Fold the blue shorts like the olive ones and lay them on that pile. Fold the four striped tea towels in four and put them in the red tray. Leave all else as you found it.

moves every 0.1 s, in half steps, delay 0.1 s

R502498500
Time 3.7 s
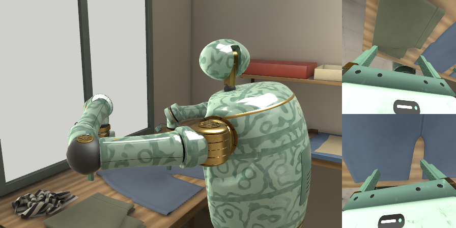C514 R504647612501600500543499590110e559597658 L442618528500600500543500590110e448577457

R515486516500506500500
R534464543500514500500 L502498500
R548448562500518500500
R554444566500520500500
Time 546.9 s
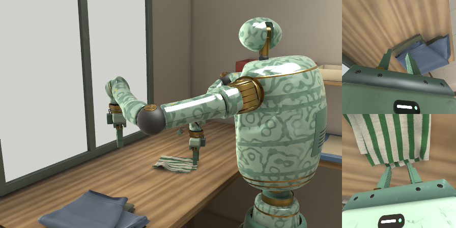C514 R530665660500600500525500597044e572573705 L450613582500600500518500402039e485572519

hold
hold
R502514498
R502526496
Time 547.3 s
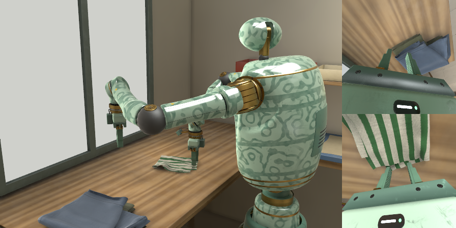C514 R529666660500600500528500596044e572572704 L450613582500600500518500402039e485572519

R502526498
R498518500
R498510502500500502497
R500510502500500500494
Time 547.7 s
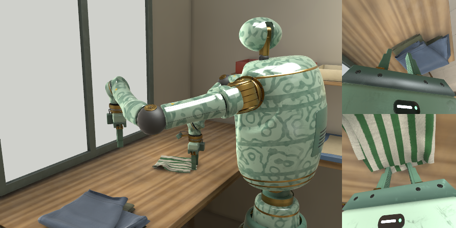C514 R529670659500600500528500596044e571576703 L451613582500600500518500402039e485572519

hold
R502508502500500500494
hold
R502508502500500498494
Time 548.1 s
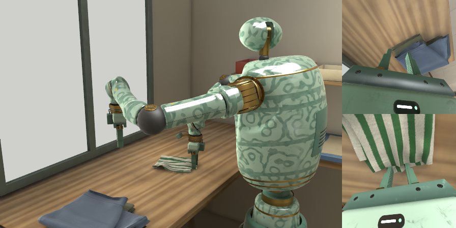C514 R529670659499600500528500596033e572576703 L451613582500600500518500402039e485572519

R502508500500500498500 L500498500
R502510500500500500495
hold
R504508502500500498494
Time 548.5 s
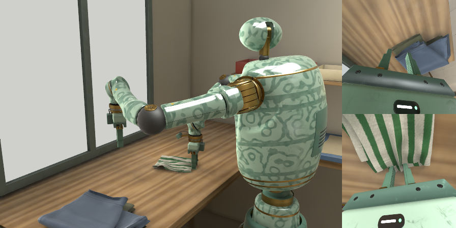C514 R529670659499600500528500596024e572576703 L451613582500600500518500402039e485572519

hold
R502510502500500498494
hold
hold
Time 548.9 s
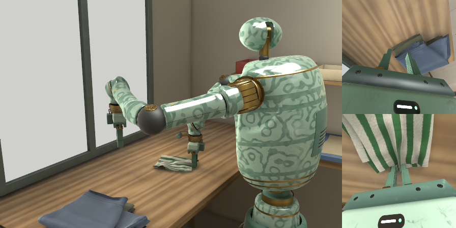C514 R529670659499600500528500596014e571576703 L451613582500600500518500402039e485572519

hold
R504508502500500500493
R504508502500500500493
hold
hold
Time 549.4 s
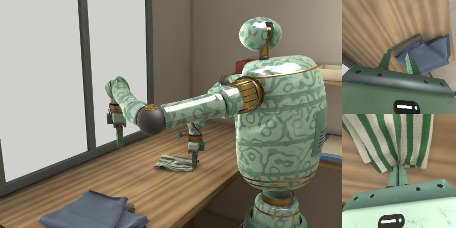C514 R529670659499600500528500596004e572576704 L450613582500600500518500402039e485572519

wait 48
R504504502
R504500500
R504494500
R504488500500500498495
R504480500
R504472498
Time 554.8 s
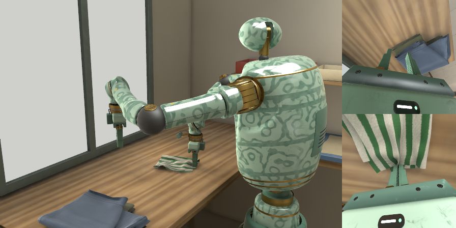C514 R529669659500600500528500596002e572575704 L450613582500600500518500402039e485572519

R504470498
R506470500
R506468500
R506470500
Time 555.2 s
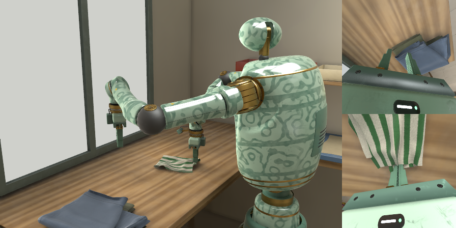C514 R530663659500600500528500596002e572571705 L450613582500600500518500402039e485572519

R504482500
hold
hold
hold
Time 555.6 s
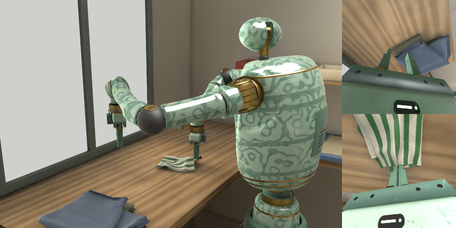C514 R531659659500600500528500596002e573568706 L450613582500600500518500402039e485572519

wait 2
R498466508500506500500
R499434518500510500500
R499418522500512500500
R499418522500512500500
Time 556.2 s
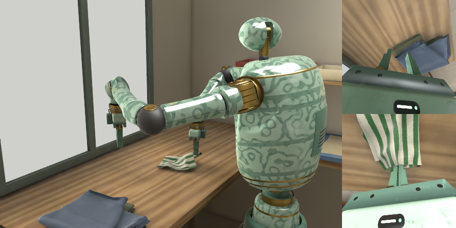C514 R531652661500600500531500595002e574563708 L450613582500600500518500402039e485572519

R499420522500512498500
R499420522500512498500
R499420522500512500500
R497420524502512500500
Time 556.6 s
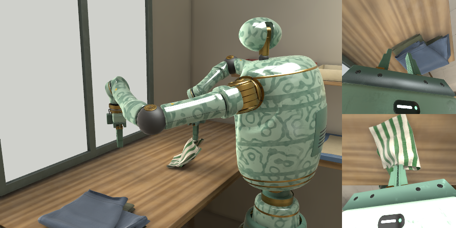C514 R530635666500600500539500592002e579551711 L450613582500600500518500402039e485572519

R497424530504514502500
R493426538504516504500
R493430542504516506500
R493430542506516506500
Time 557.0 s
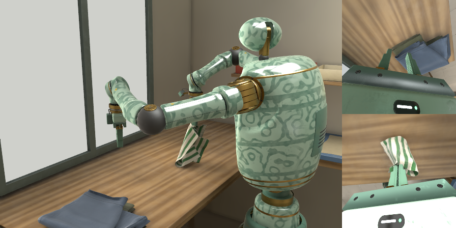C514 R529619672498600502548500588002e585541713 L450613582500600500518500402039e485572519

R493430542506516506500
R493430542506516506500
R494428544506518508500
R495428542506516508500
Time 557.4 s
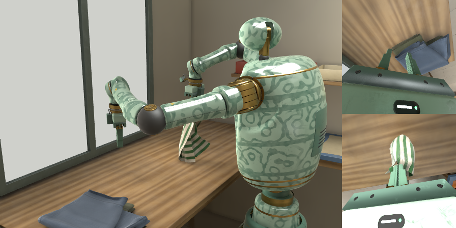C514 R528604681494600506558499581002e592532713 L450613582500600500518500402039e485572519

R493428542506516506500
R493430542506516506500
R493434542506516506500
R493438542506514508500
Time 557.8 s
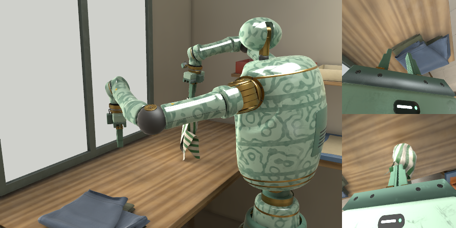C514 R526589690490599511567499574002e598525712 L450613582500600500518500402039e485572519

R493442542506514508500
R493444542504514508500
R493444542504512508500
R493442542506512508500
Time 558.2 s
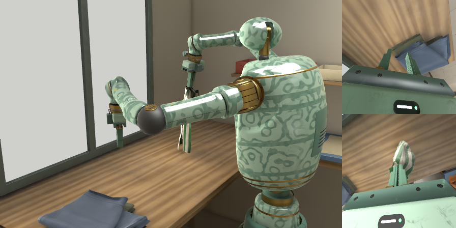C514 R525577699486598516575500566002e602521711 L450613582500600500518500402039e485572519

R493442542506514508500
R493442542504514510500
R493442542504512510500
R495448538506512508500
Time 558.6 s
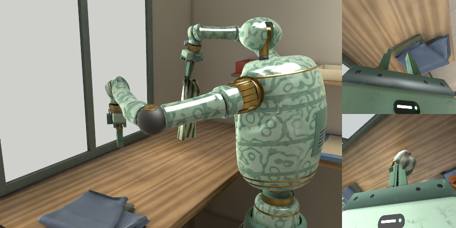C514 R523565709482596520581503559002e604518710 L450613582500600500518500402039e485572519

R497466524
hold
hold
hold
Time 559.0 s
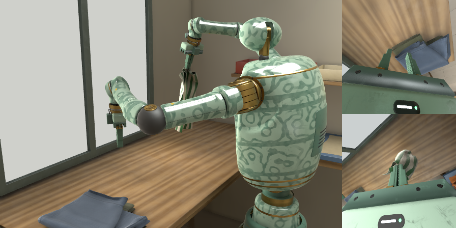C514 R522557714480595524584504555002e605516709 L450613582500600500518500402039e485572519

hold
hold
R502500498
hold
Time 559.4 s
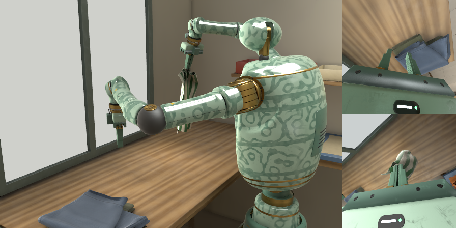C514 R522557714480595524584504555002e605516709 L450613582500600500518500402039e485572519

hold
hold
hold
hold
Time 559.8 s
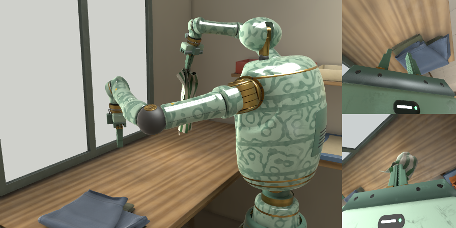C514 R522558714480595524584504555002e605516709 L450613582500600500518500402039e485572519

hold
hold
hold
hold
